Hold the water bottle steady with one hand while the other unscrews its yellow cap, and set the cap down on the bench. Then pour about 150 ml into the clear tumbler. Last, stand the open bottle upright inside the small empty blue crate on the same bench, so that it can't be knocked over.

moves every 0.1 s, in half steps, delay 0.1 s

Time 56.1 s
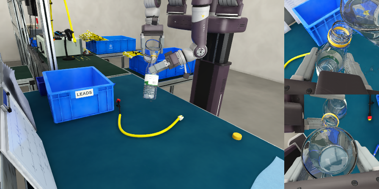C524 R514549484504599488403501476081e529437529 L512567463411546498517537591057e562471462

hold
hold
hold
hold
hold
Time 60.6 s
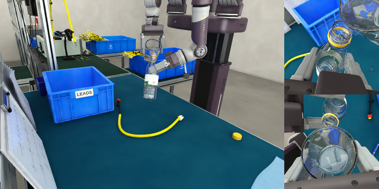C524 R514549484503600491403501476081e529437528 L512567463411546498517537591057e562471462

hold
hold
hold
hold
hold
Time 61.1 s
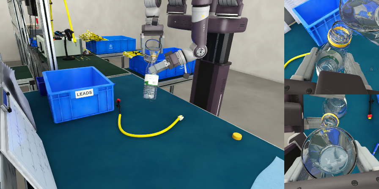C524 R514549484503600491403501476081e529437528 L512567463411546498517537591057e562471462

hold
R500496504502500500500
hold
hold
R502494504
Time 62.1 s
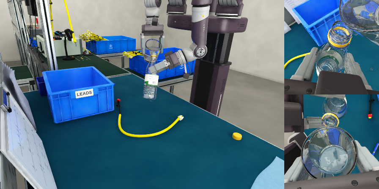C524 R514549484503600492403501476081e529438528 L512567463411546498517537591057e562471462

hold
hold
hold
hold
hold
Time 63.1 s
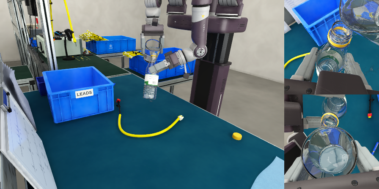C524 R513549484503600493403501476081e530438528 L512567463411546498517537591057e562471462

hold
hold
hold
hold
hold
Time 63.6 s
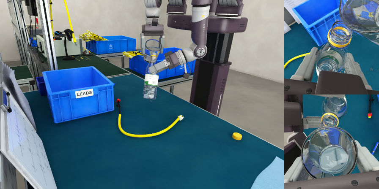C524 R513549484503600493403501476081e530438528 L512567463411546498517537591057e562471462

hold
hold
hold
hold
hold
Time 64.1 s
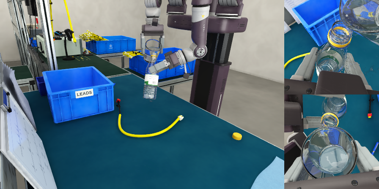C524 R513549484503600493403501476081e530438528 L512567463411546498517537591057e562471462

hold
hold
hold
hold
hold
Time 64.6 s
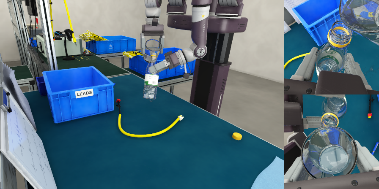C524 R513549484503600493403501476081e530438528 L512567463411546498517537591057e562471462

hold
hold
hold
hold
hold
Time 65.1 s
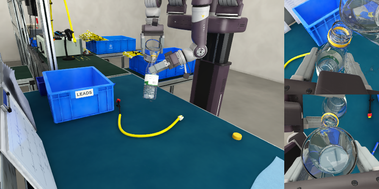C524 R513549484503600493403501476081e530438528 L512567463411546498517537591057e562471462

hold
hold
hold
hold
hold
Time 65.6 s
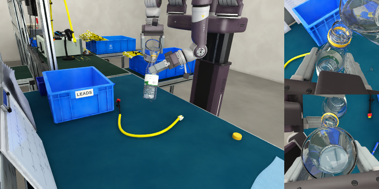C524 R513549484503600493403501476081e530438528 L512567463411546498517537591057e562471462

hold
hold
hold
hold
hold
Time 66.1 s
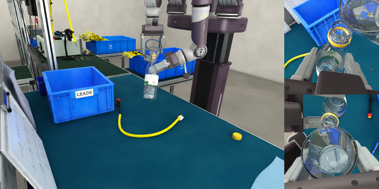C524 R513549484503600493403501476081e530438528 L512567463411546498517537591057e562471462

hold
hold
hold
hold
hold
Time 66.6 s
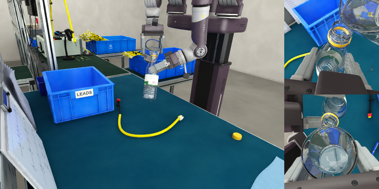C524 R513549484503600493403501476081e530438528 L512567463411546498517537591057e562471462

hold
hold
hold
hold
hold
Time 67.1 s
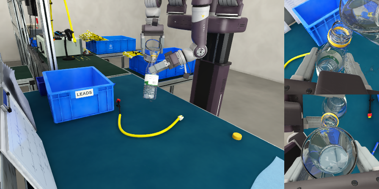C524 R513549484503600493403501476081e530438528 L512567463411546498517537591057e562471462

hold
hold
hold
hold
hold
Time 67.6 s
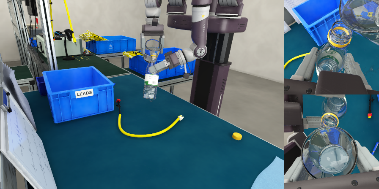C524 R513549484503600493403501476081e530438528 L512567463411546498517537591057e562471462

hold
hold
hold
hold
hold
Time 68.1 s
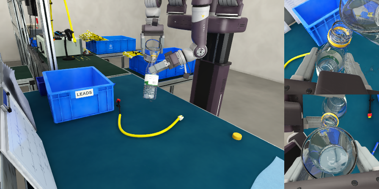C524 R513549484503600493403501476081e530438528 L512567463411546498517537591057e562471462

hold
hold
hold
hold
hold
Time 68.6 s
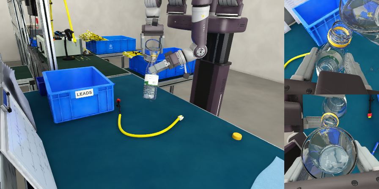C524 R513549484503600493403501476081e530438528 L512567463411546498517537591057e562471462

hold
hold
hold
hold
hold
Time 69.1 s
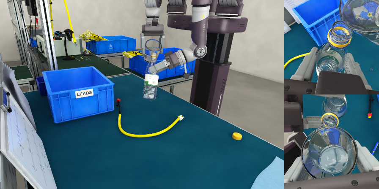C524 R513549484503600493403501476081e530438528 L512567463411546498517537591057e562471462

hold
hold
hold
hold
hold
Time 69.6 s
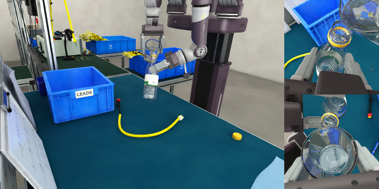C524 R513549484503600493403501476081e530438528 L512567463411546498517537591057e562471462

hold
hold
hold
hold
hold
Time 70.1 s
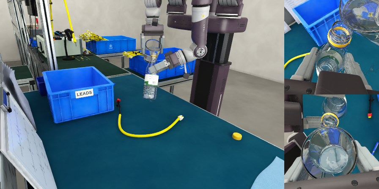C524 R513549484503600493403501476081e530438528 L512567463411546498517537591057e562471462

hold
hold
hold
hold
hold
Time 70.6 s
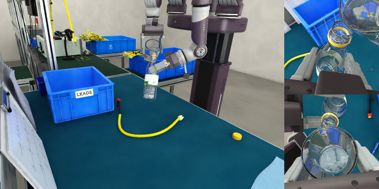C524 R513549484503600493403501476081e530438528 L512567463411546498517537591057e562471462

hold
hold
hold
hold
hold
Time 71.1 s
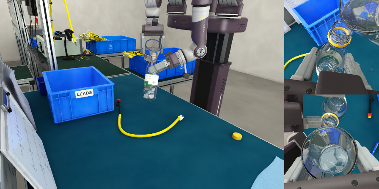C524 R513549484503600493403501476081e530438528 L512567463411546498517537591057e562471462

hold
hold
hold
hold
hold
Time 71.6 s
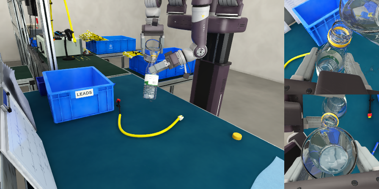C524 R513549484503600493403501476081e530438528 L512567463411546498517537591057e562471462

hold
hold
hold
hold
hold
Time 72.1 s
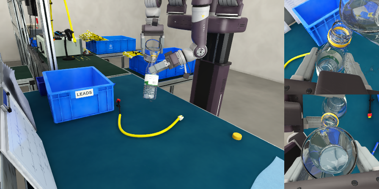C524 R513549484503600493403501476081e530438528 L512567463411546498517537591057e562471462

hold
hold
hold
hold
hold
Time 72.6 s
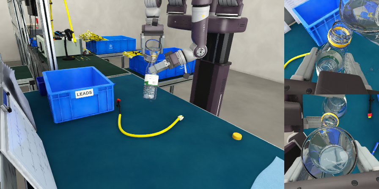C524 R513549484503600493403501476081e530438528 L512567463411546498517537591057e562471462

hold
R500494502
hold
hold
hold
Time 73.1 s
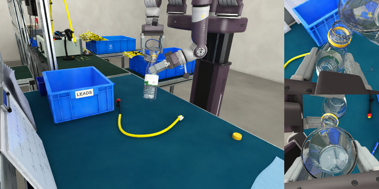C524 R513549484503600493403501476081e530438528 L512567463411546498517537591057e562471462

hold
hold
hold
R500496504502500500500
hold
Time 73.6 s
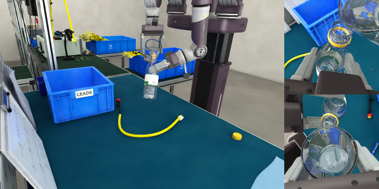C524 R513549484503600493403501476081e530438528 L512567463411546498517537591057e562471462

hold
hold
R502494504
hold
hold
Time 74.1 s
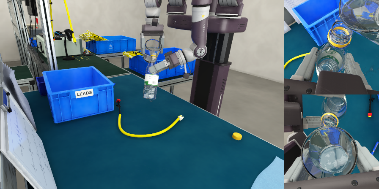C524 R513549484503600493403501476081e530438528 L512567463411546498517537591057e562471462

hold
hold
hold
hold
hold
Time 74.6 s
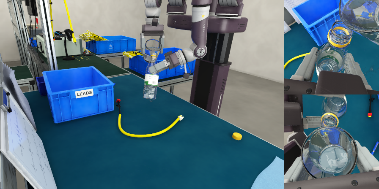C524 R513549484503600493403501476081e530438528 L512567463411546498517537591057e562471462

hold
hold
hold
hold
hold
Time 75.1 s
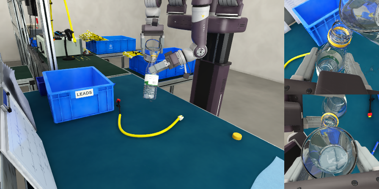C524 R513549484503600493403501476081e530438528 L512567463411546498517537591057e562471462

hold
hold
R500494504502500500500
hold
hold
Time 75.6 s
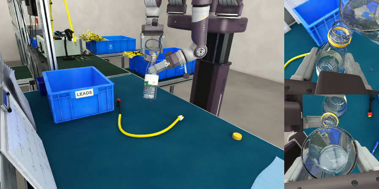C524 R513549484503600494403501476081e530438528 L512567463411546498517537591057e562471462

hold
hold
hold
hold
hold
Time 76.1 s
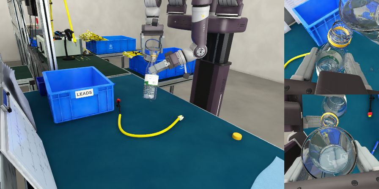C524 R513549484503600494403501476081e530438528 L512567463411546498517537591057e562471462

R500496502500500502500
hold
R502494504
hold
hold
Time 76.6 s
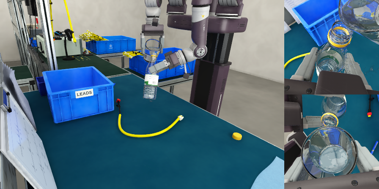C524 R513549484502600494403500476081e530438528 L512567463411546498517537591057e562471462

hold
hold
hold
hold
hold
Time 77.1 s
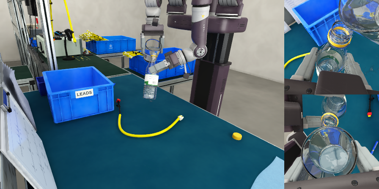C524 R513549484502600494403501476081e530438528 L512567463411546498517537591057e562471462

R500496504502500500500
hold
hold
hold
hold
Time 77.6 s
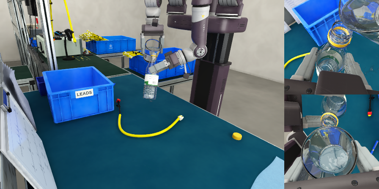C524 R513549484502600495403501476081e530438527 L512567463411546498517537591057e562471462

hold
hold
hold
hold
hold
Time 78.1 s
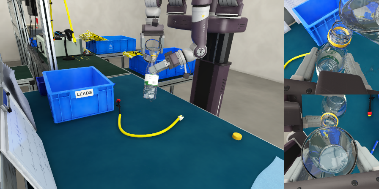C524 R513549484502600495403501476081e530438527 L512567463411546498517537591057e562471462

hold
hold
hold
hold
hold
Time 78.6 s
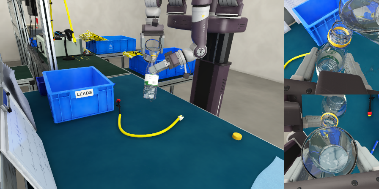C524 R513549484502600495403501476081e530438527 L512567463411546498517537591057e562471462

hold
hold
hold
hold
R502494504502500500500
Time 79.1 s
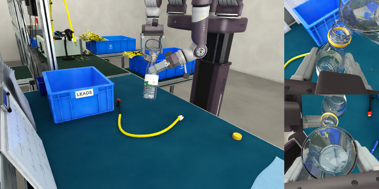C524 R513549484502600495403501476081e530438527 L512567463411546498517537591057e562471462

hold
hold
hold
hold
hold
